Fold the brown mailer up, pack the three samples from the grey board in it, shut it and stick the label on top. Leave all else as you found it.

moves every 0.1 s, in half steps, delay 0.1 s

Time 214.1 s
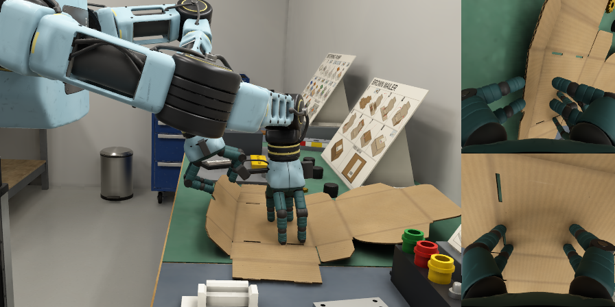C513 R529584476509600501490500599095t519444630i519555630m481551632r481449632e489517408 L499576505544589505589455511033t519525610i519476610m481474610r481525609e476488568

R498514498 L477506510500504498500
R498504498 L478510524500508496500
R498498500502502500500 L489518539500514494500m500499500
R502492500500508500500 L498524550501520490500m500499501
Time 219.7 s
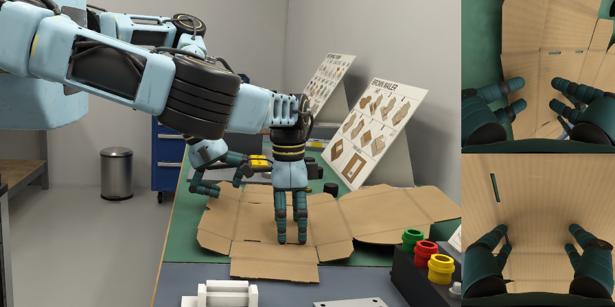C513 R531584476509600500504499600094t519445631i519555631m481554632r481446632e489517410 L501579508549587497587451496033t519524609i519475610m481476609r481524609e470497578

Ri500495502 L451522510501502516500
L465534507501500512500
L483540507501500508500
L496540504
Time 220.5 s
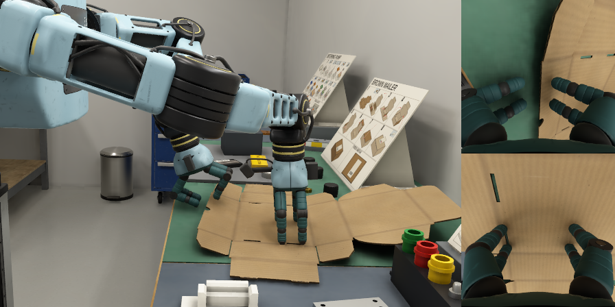C513 R531584476509600500504499600094t519445631i519555631m481554632r481446632e489517410 L492587510539592497592461494032t519524609i519475610m481476609r481524609e470501578

Rt501502500 L530502498e507492492
L532500498
L532496500
L532490504
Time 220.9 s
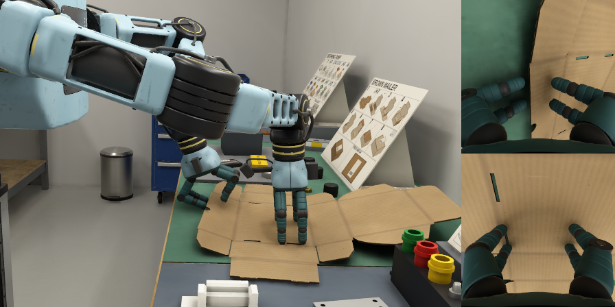C513 R531584476509600501504499600094t519445631i519555631m481554632r481446632e489517410 L497587509539592497592461494032t519524609i519475610m481476609r481524609e471499577

L529486508498500498500
Rt500503500 L527482516498500494500
Ri500495501 L522480526499500492500
L519478534501500492500m500501500r500499500
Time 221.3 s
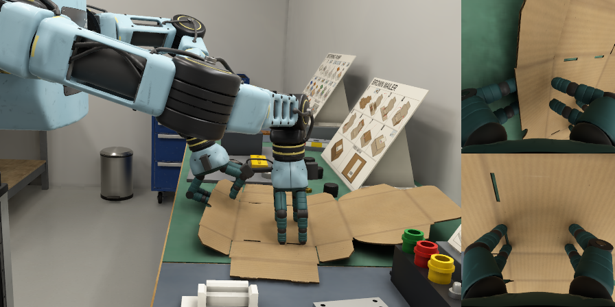C513 R531584476509600501504499600094t519445631i519555631m481554632r481446632e489517410 L501585510540592497592460494033t519524609i519475610m481475609r481524609e470498578

Ri500494502 L519480542499500492500t500498499i500504498m500504498r500496498
Rt500502501 L518484548498498494500t500494497i500509496m500509496r500492496e467486536
L514488547494492494500t500490494i500516490m500516490r500486491e463488541
L512492547490486495500t500491494i500515490m500516490r500486491
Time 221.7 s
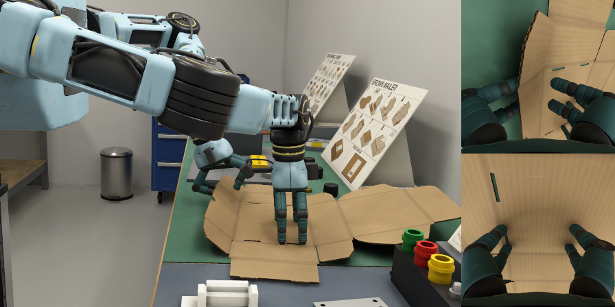C513 R531584476509600500504499600094t519445630i519555630m481554632r481446632e489517410 L503582516544590497590456494028t519522608i519477609m481477609r481521608e466496583

Rt500503501 L505496539484476497500t500493495m500513491r500490494
Ri500494503 L502500530480470498500t500494496i500506499m500510495r500494499
Ri500493503 L498502520478464500500t500495499i500501503m500505500r500499503
L497504514476462502500t500502504i500492508m500495507r500508508
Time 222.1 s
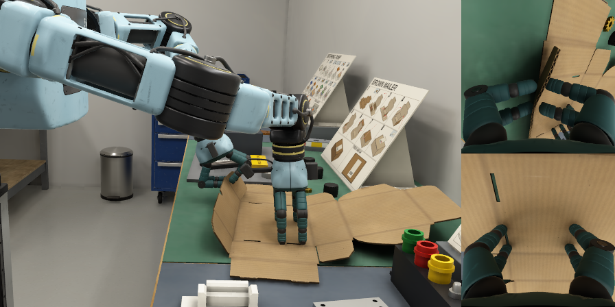C513 R531584476509600500504500600094t519445631i519555631m481554632r481446632e489517410 L504581522547588495588454509006t519514606i519492601m481488604r481508601e458497590

Rt500503501 L495506510474460502500t500505504m500494507r500509507
L494508506474458502500t500503504i500495505m500496506r500506505
L494510504472456502500t500500501r500502502e485518509
Rt500503501 L494510502474458504500t500499499i500501500m500502499
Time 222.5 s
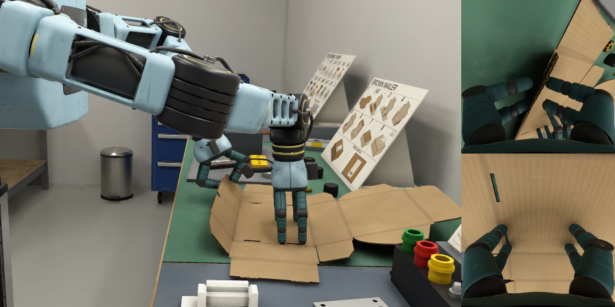C513 R531584476509600500504499600094t519445631i519555631m481554632r481446632e489517410 L503581523547588493585457530015t519517610i519485609m481481611r481515608e456500592

L496508502476464502500t500497497i500503498m500506495r500497498
L498506500482472503500i500504497m500508494r500496497
Lt500495497
L502504500496494502500t500495498m500509495
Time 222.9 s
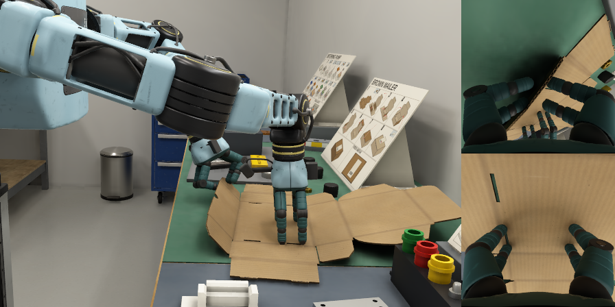C513 R531584476509600500504499600094t519445631i519555631m481554632r481446632e489517410 L502582523548587492577463552015t519519610i519488607m481478612r481512607e453502594

L506502500504508502500t500497499i500499500m500504498r500501500
L512498501512520501500t500501500i500496502m500499500r500504502
Rt500504501 L516494501518528501500t500503500i500494502m500496500r500506502
L520492500524536500500t500501500i500498501m500499500r500502501
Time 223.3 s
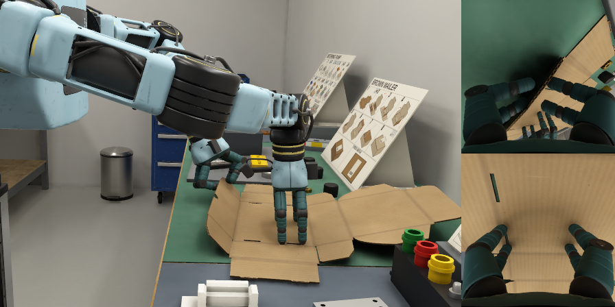C513 R531584476509600500504499600094t518445631i519555631m481554632r481446632e489517410 L502582524548587492579461548015t519518610i519488607m481477612r481513607e454502594

L518490495526540500500t500502500i500497500m500498499r500503500e525476484
L519492489526542498500t500504500i500493501m500498499r500507501e528474478
L517492481526542498500t500503500m500500498
L514494471526542498500t500503500i500493501m500502497r500506501
